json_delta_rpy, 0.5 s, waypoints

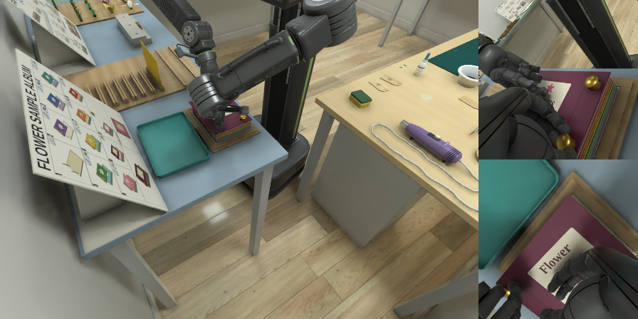R 448 166 886, 22 95 -22, -5 -21 -98, 18, tips 13 24 105, 20 55 105, 5 55 105, -8 34 56, -18 33 50. L 503 228 860, 0 -1 -100, 67 75 0, 13, tips 13 -25 105, 20 -52 106, 5 -49 106, -9 -34 56, -18 -33 50. Base. Camera 836 664 1368, -44 -46 -77, -73 68 1

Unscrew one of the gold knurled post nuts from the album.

{"right": {"position": {"x": 0.6, "y": -0.5, "z": -4.5}, "rotation": {"roll": 0.5, "pitch": -0.2, "yaw": 0.0}, "grip": 0.28, "thumb": {"thumb_x": 0.1, "thumb_y": 0.1, "thumb_z": 0.0}, "index": {"index_x": 0.0, "index_y": -0.2, "index_z": -0.8}, "middle": {"middle_x": 1.1, "middle_y": 9.0, "middle_z": 1.0}, "ring": {"ring_x": 0.0, "ring_y": 0.0, "ring_z": 0.2}, "little": {"little_x": -0.6, "little_y": 0.2, "little_z": -0.2}}, "left": {"position": {"x": -0.2, "y": 2.8, "z": -1.7}, "rotation": {"roll": 0.5, "pitch": -0.3, "yaw": 66.2}, "grip": 0.00, "thumb": {"thumb_x": 1.7, "thumb_y": -21.4, "thumb_z": -7.3}, "index": {"index_x": -2.0, "index_y": 12.0, "index_z": -4.3}, "middle": {"middle_x": -0.8, "middle_y": 9.7, "middle_z": -5.5}, "ring": {"ring_x": 0.0, "ring_y": 0.0, "ring_z": -3.4}, "little": {"little_x": 1.0, "little_y": 0.0, "little_z": -3.4}}, "base": {"forward": 0.0, "left": -0.1, "turn_left": 0.0}}
